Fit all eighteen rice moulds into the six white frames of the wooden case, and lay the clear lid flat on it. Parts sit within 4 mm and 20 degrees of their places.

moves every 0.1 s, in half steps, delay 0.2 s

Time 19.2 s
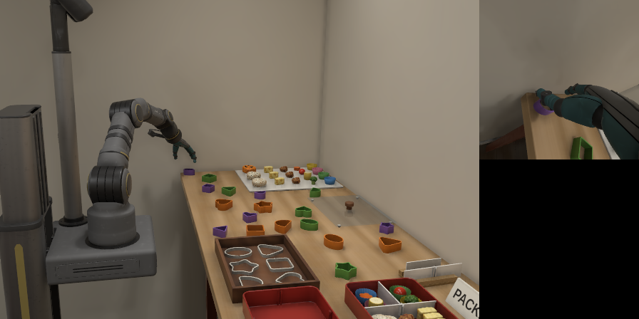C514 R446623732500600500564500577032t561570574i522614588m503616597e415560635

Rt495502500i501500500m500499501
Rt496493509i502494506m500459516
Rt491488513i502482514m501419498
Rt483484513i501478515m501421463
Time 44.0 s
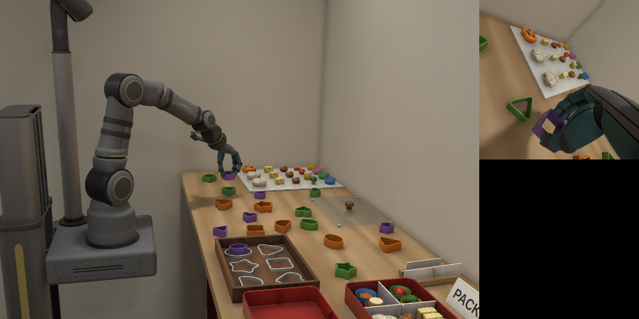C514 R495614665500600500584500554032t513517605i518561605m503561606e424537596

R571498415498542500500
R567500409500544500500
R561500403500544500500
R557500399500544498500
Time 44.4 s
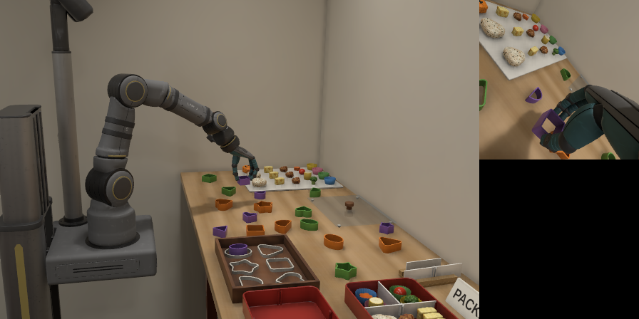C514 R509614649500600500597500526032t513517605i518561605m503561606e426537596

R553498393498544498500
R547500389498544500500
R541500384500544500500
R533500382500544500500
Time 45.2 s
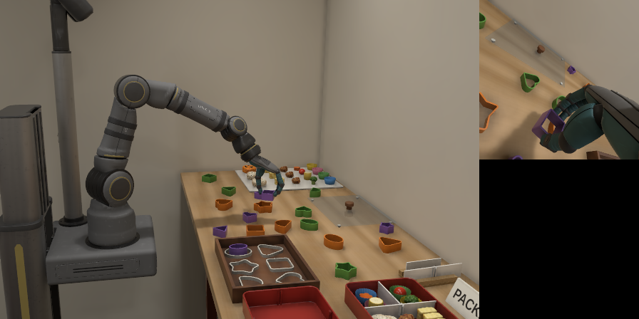C514 R525614611500600501596500473032t513517605i518561605m503561606e429538593

R497500382498542500500t501507498e500498496
R491500384498544500500
R487498386500544500500
R485500388500544500500
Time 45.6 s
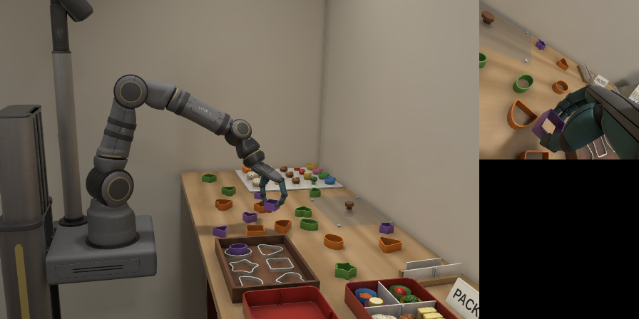C514 R525614585500600500584500445031t513517605i518561605m503561606e429537591

R485500392500544500500
R491500396498544500500
R495500398498544500500
R505500400498544500500
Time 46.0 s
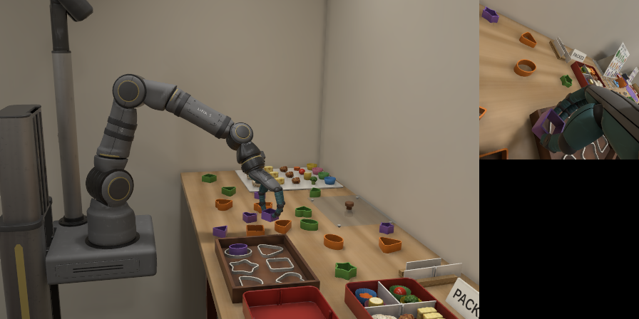C514 R522614567500600501568500426031t513517604i518561605m503561606e430537590

R511500402500542500500
R519504402500542500500
R521510404500542500500
R523524418500538500500
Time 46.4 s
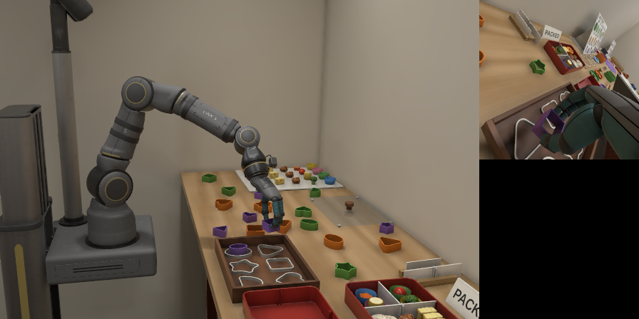C514 R522614549500600500544500410031t513517604i518561605m503561606e437540591

R519534436500530500500
R512536460498518500500
R506530480
R502518494
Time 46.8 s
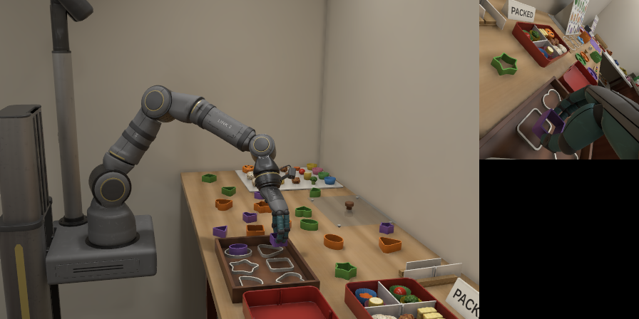C514 R526617533500600501521501402031t513517604i518561605m503561606e450547591

hold
hold
hold
hold
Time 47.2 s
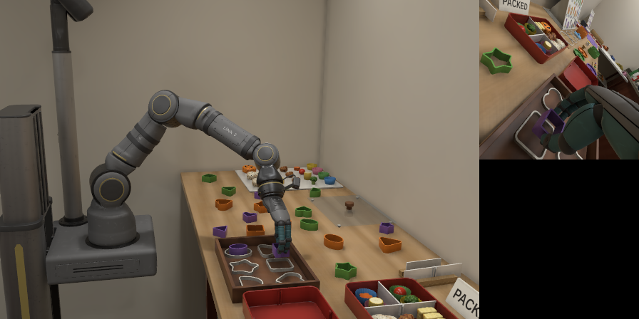C514 R527622531500600500518500402031t513517604i518561605m503561606e454549591

hold
R500500500
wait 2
R500510500
R498520500498498500500
R498530500
R498530500498498502500
R500526500
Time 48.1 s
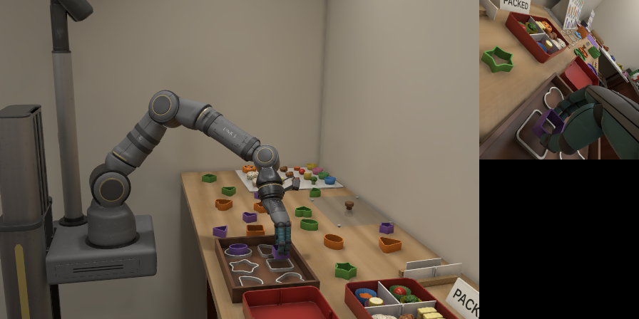C514 R526623531500600499518499402031t513517604i518561605m503561606e454549591

R500520500
R500514500
R500508500
R500504500
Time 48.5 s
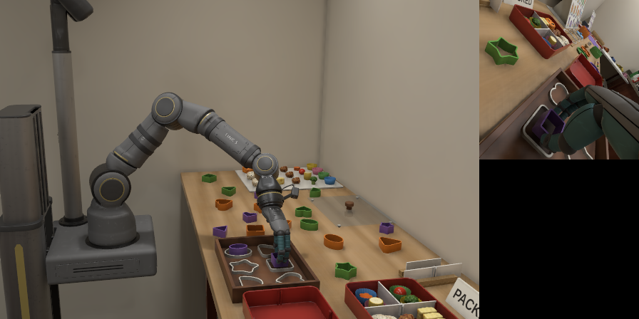C514 R526629531499600498519498402031t513517604i518561605m503561606e456551592

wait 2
Rt500505499i500497499
Rt500502500i500499500m500499500
Rt500499500i500501500m500501500
Rt500499500i500501500m500502500
Rt500498500i500502500m500502500
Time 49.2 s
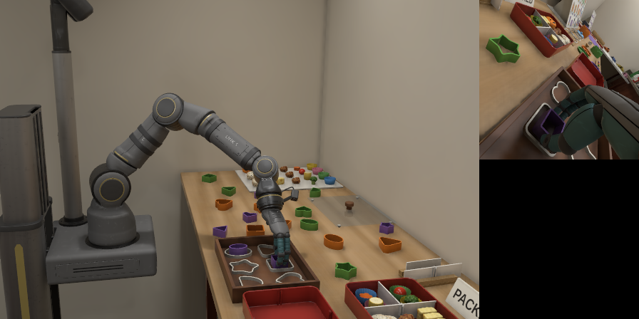C514 R526629531499600498519498402032t513516604i518561605m503561606e456551592

Rt500498500i500503500m500503500
Rt500494500i500506500m500507500
Rt500495500i500506500
hold
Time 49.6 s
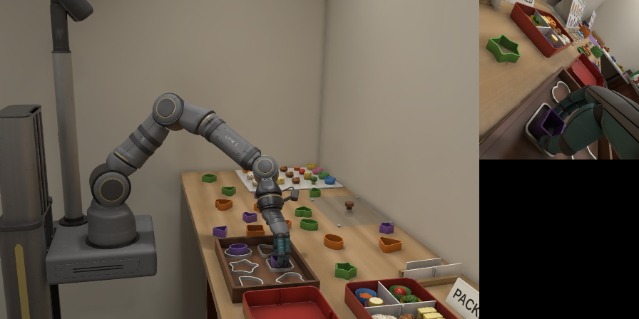C514 R526630531499600498519498402040t513513604i518565605m503566606e456551592

hold
R500498498
R500488498
R500474500
R498454510500496500500
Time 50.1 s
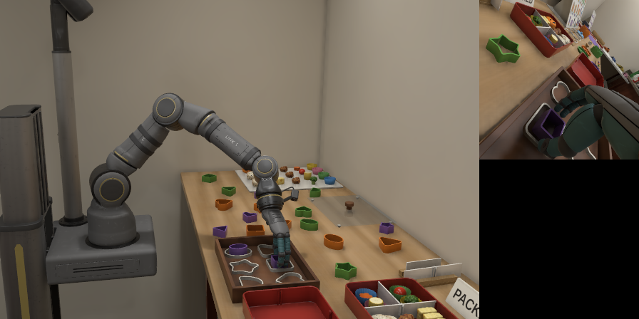C514 R526629531499600498519498402047t513510604i518569605m503570606e456551592

R494440526500490500500
R485442558500480500500
R479454588500470500500
R477474610500462500500
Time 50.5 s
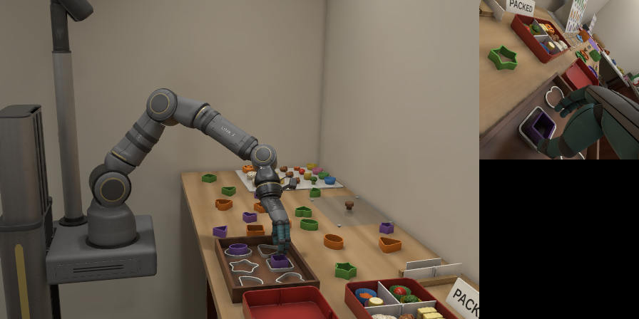C514 R525621534500600498523498403047t513510604i518569605m503570606e452548592

R479488618502458500500
R483496622502458500500
R489500622502458502500
R495500624500460502500
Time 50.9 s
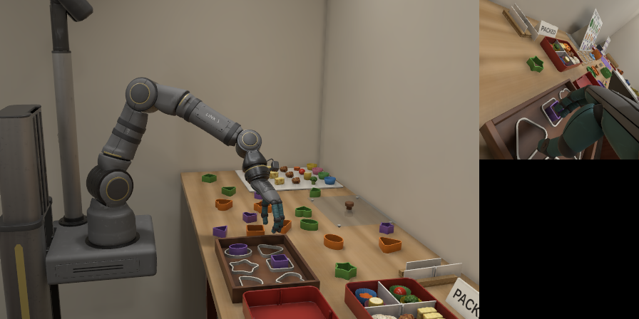C514 R522616554501600498546498411047t513510604i518569605m503570606e438540594

R499500622500460500500
R501500622502462500500
R501500622502462500500
R499500622502462502500
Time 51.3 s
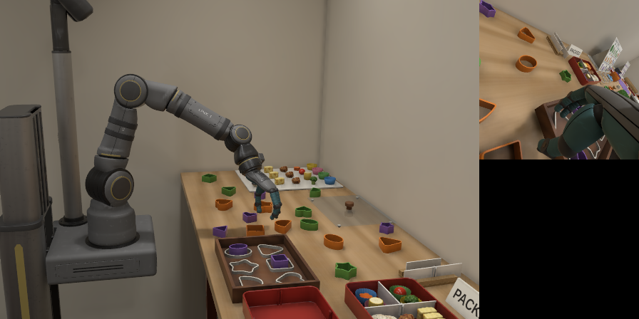C514 R521616577501600498567498426047t513510604i518569605m503570606e430537592

R495500624500462500500
R489500622500462500500
R481500620502462500500
R475500618502462502500
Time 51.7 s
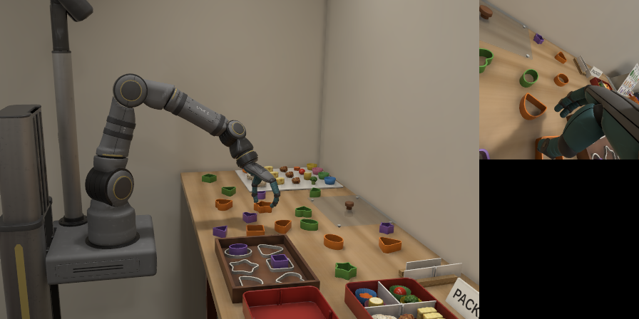C514 R520616600501600499583498444047t513510604i518569605m503570606e428537594

R469498618502462502500
R461500616500462500500
R455500613502462500500
R447500609502460500500
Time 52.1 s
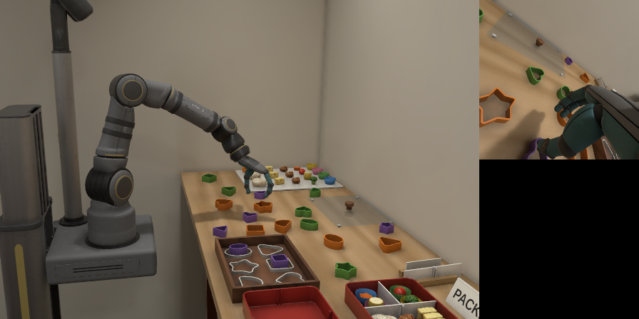C514 R514616625501600499595499469047t513510604i518569605m503570606e425537596

R443498605502458502500
R439500601500458500500
R437500601500458500500
R435500599500458500500
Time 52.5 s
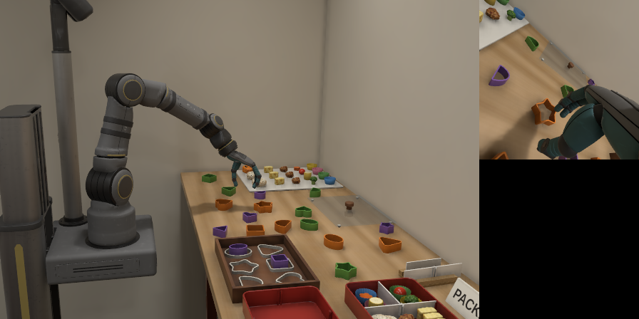C514 R505616642501600500600499491047t513510604i518569605m503570606e424537597

R437500597502458502500
R443500597502456502500
R449498601502456502500
R453498605500456500500
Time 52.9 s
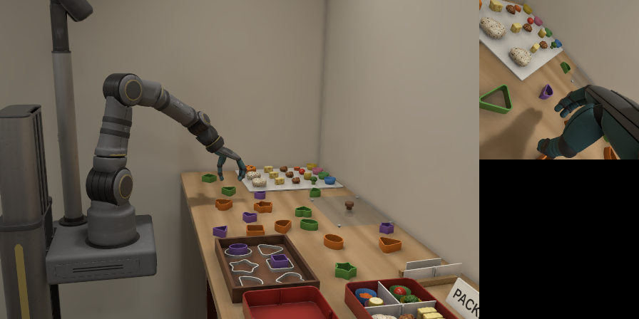C514 R494616661501600500598499518047t513510604i518569605m503570606e422537598

R457500609500458500500
R461500612500458502500
R463500614502458502500e513526554
R465498616502458502500
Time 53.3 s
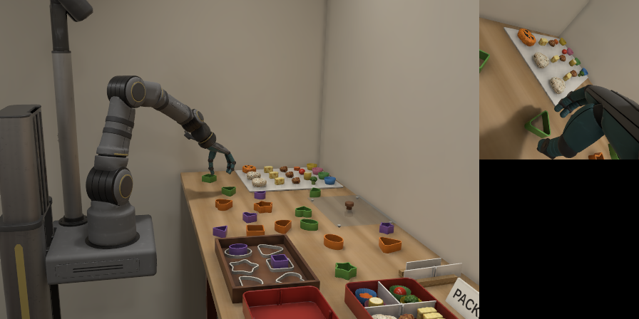C514 R484616684500600499588500548047t513510604i518569605m503570606e424540607

R465500618502458500500
R469504616502458500500
R469512612502458500500
R475522594502466500500
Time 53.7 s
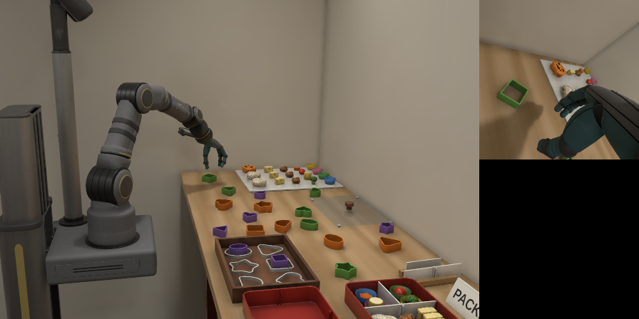C514 R478616703500600499574500567047t513510604i518569605m503570606e427545615

R481532570502474500500
R492534540502484500500
R496530520
hold
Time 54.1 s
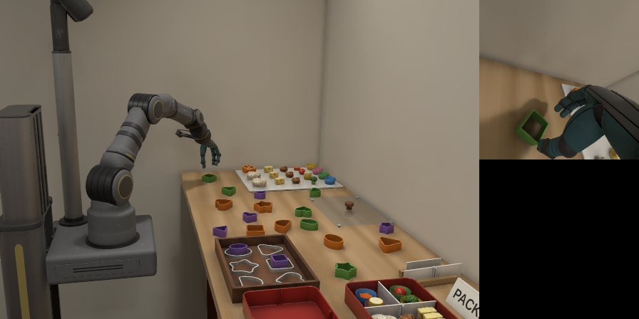C514 R474621720500600499559500581047t513510604i518569605m503570606e432554625

R500506500
hold
hold
hold
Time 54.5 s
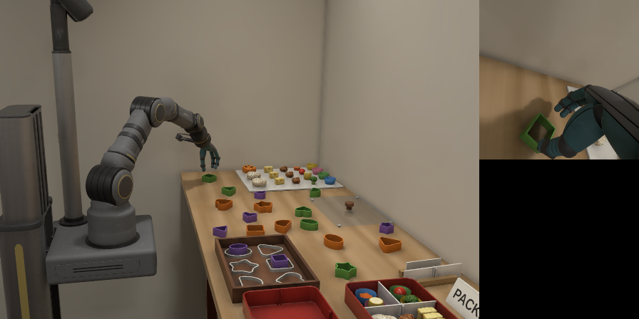C514 R473624722500600500557500582047t513510604i518569605m503570606e433556628

hold
hold
hold
R502498496
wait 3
R500508500t500498500i500502500m500502499
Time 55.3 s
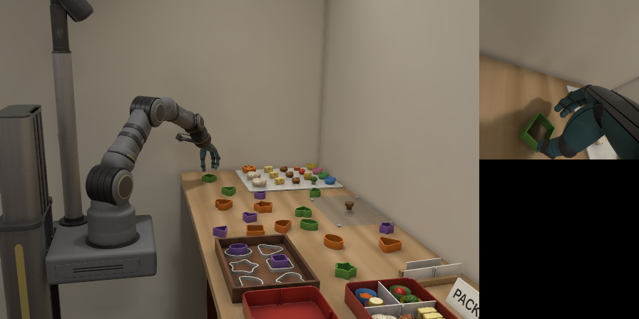C514 R473624721500600500557500582047t513510604i518569605m503570606e433556627

R500518498t500497500
R502530498i500502500
R502534498m500501500
R502530498
R500524498
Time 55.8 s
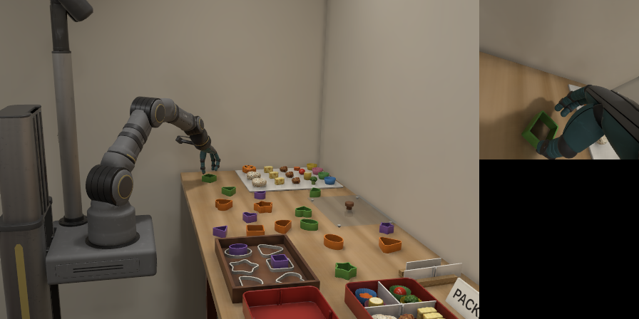C514 R473627721500600500557500582051t513508604i518571605m503571605e433557628

hold
hold
hold
Rt500504500i500497500m500497500
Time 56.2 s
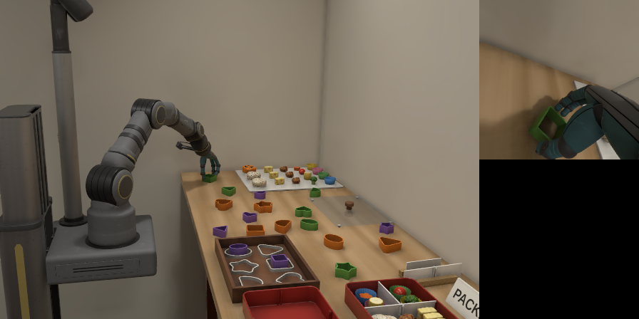C514 R473632721500600500557500582052t513507604i518571605m503572605e433558629

Rt500506500i500495500m500495500
Rt500506500
Rt500505500i500495500m500495500
Rt500504500i500495500m500495500
Rt500499500i500495500m500495500
Rt500502500i500499500m500501500
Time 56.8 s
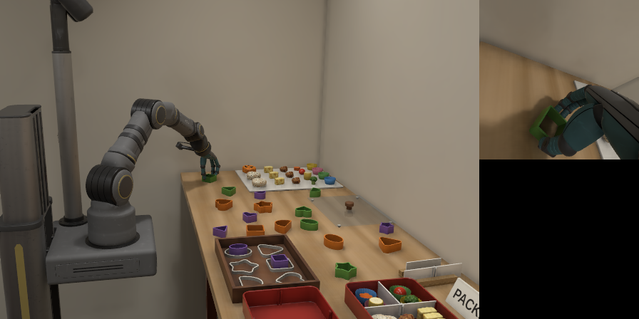C514 R473632721500600500557500582041t513513604i518566605m503566605e433558629

Rt500507500i500498500m500501500
hold
R502488498t500508499i499496499m500497499
R502472498i499495499
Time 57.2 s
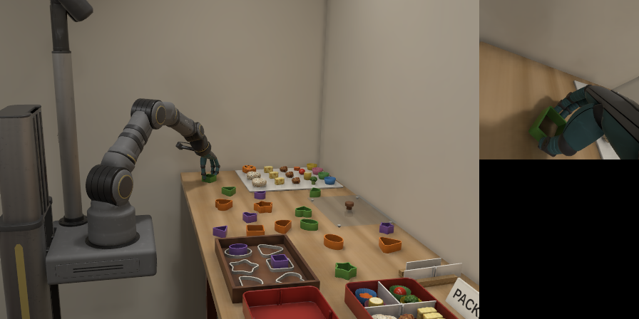C514 R473632721500600500557500582040t513514605i518565606m503566605e433558629

R502448496
R504430486500504500500m500497500
R511424458500514500500
R521430426500526502500
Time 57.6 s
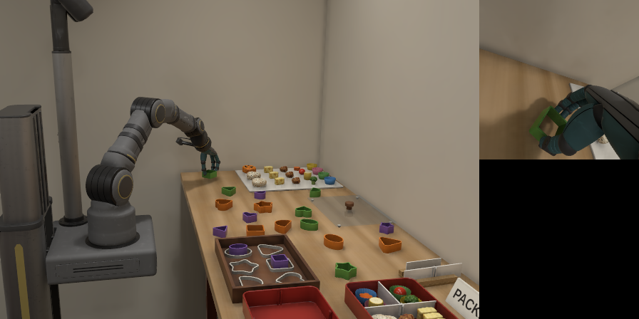C514 R474624721500600500558500582039t513514604i517565605m503565605e433556627

R529450400500534502500
R533472384500540500500
R535490378498542500500
R537496376498544500500
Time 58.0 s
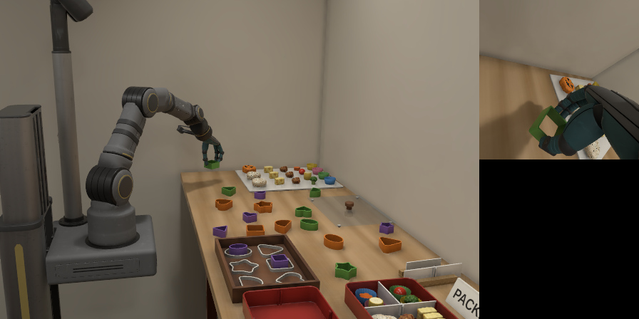C514 R477615707500600501570500571039t513514604i517565605m503565605e429548619

R539498378498544500500
R541500380498544500500
R543500383500544500500
R547500385500546500500
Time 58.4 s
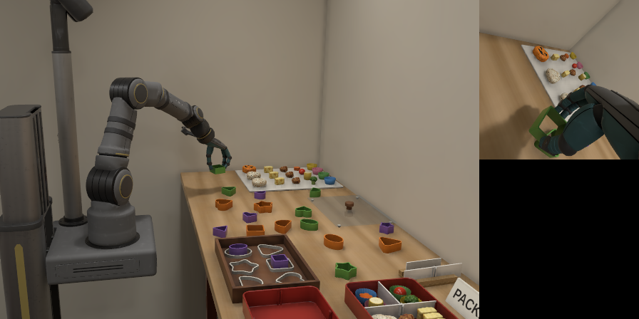C514 R484614685500600500587500550039t513514604i517565605m503565605e424541608

R551500389498544500500
R555500393498544500500
R559500397498544500500
R563500397500544500500
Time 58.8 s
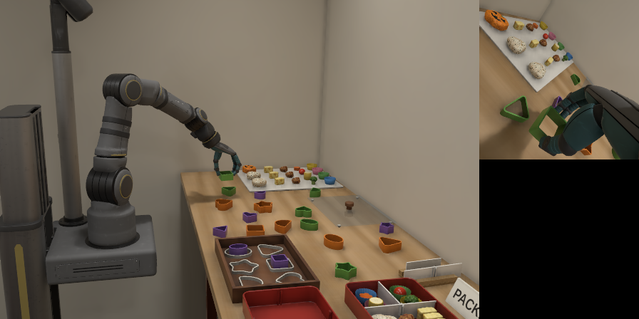C514 R493614662500600500598500520039t513514604i517565605m503565605e422537598

R567500397500544500500
R567498395500544500500
R565498393498542500500
R559500389498542500500
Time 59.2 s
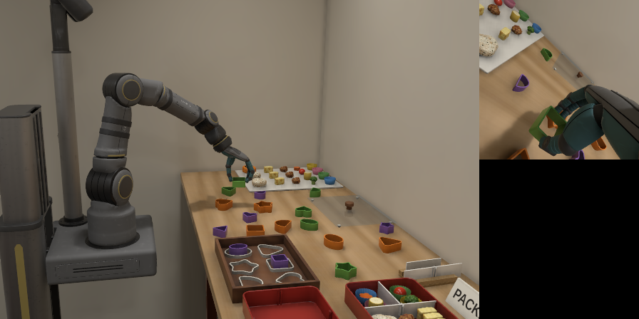C514 R503614645500600501600500495039t513514604i517565605m503565605e422537596

R553500385500540500500
R547500383500540500500
R539498380500540500500
R533498378498540500500
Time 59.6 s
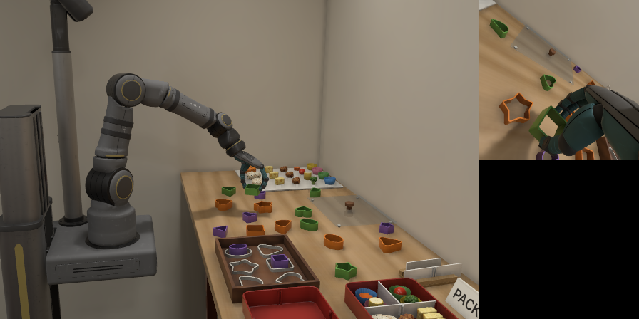C514 R514614625500600501595500469039t513514604i517565605m503565605e425537595

R525500376498538500500
R520500374500538500500
R512500374500538500500
R508500374500540500500
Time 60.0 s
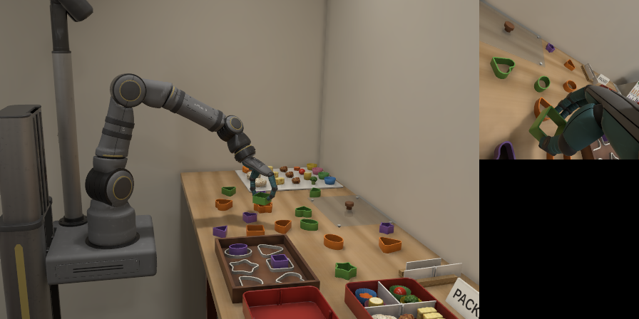C514 R519614602500600500584500446039t513514604i517565605m503565605e426537593

R504500374498540500500
R502500374498540500500
R504500374498540500500e522506506
R506500374500542500500e532510512
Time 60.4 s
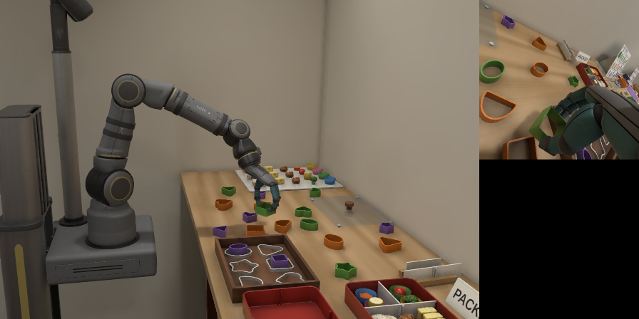C514 R520614579500600501568501427039t513514604i517565605m503565605e428537591

R511498376500542500500
R516500374500542500500
R521504376498542500500
R525512380498542500500
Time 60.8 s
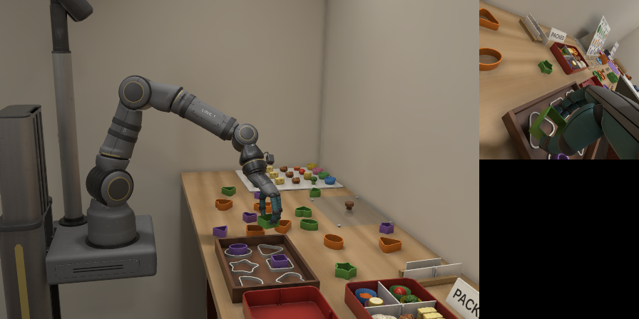C514 R522614553500600501543501410039t513514604i517565605m503565605e436540592

R525524400498536498500
R521534424500526498500
R513534454500516498500
R506530476
